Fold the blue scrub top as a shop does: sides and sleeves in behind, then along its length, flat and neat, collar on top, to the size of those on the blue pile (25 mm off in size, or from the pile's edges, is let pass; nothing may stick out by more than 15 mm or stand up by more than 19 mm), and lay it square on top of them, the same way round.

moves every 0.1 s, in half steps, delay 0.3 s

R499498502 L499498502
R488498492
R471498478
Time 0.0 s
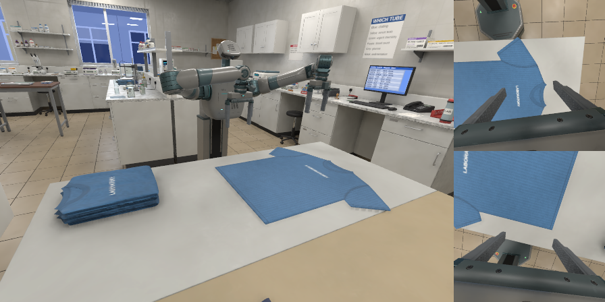C523 R519584537500600500415500448128e439528514 L631567568500600500585500552128e648514650

R451498462
R436500449
R425500439
R420498433e412520515
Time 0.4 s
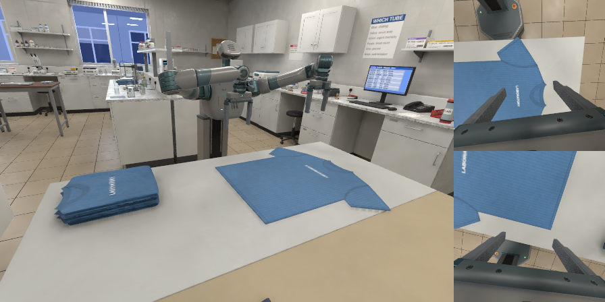C523 R516584534500600500415500448128e435529514 L632567568500600500585500552128e648514650

R411498428e410514521
R406498424
R401498418
R396498415
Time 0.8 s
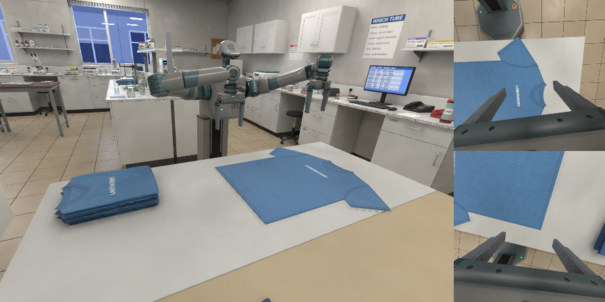C523 R505584525500600500415500448128e424532516 L631567568500600500585500552128e648514650

R394498411
R392498410
R390498409e433518532
R390498409e437512532
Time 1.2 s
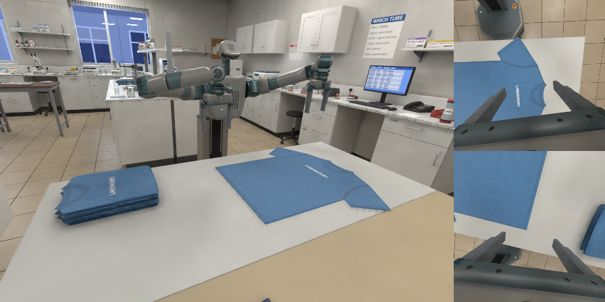C523 R487584509500600501415501448128e405536522 L631567568500600500585500552128e648514650

R390498409
R392498410
R393500413
R396498415
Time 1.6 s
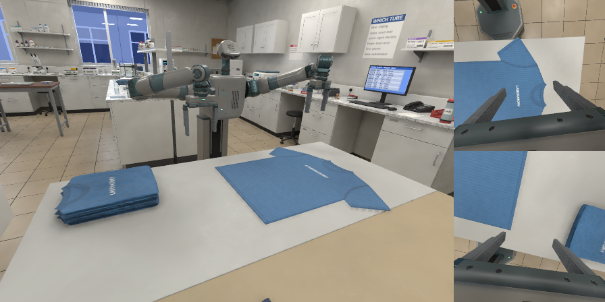C523 R469584494500600501415501448128e394539527 L631567568500600500585500552128e648514650

R401498418
R407496423
R414498427
R422498433
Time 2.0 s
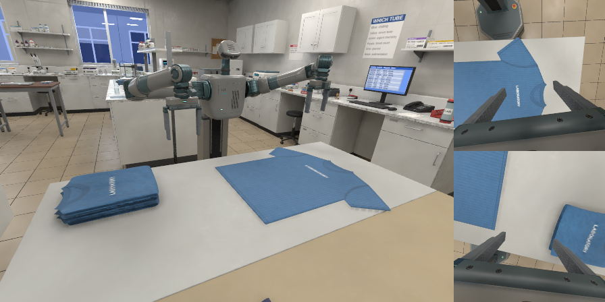C523 R452584480500600501415501448128e388541531 L631567568500600500585500552128e648514650

R430498440e503494499
R437498447
R454496461
R473496479
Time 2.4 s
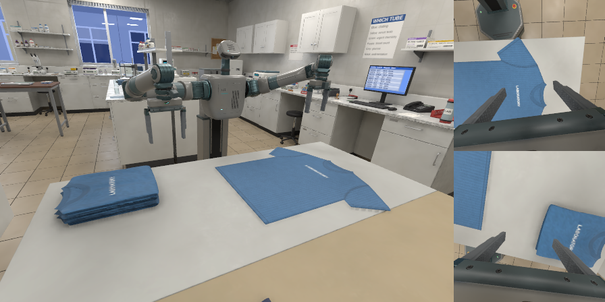C523 R438584468500600501415501448128e387541532 L631567568500600500585500552128e648514650

R490496493
hold
hold
hold
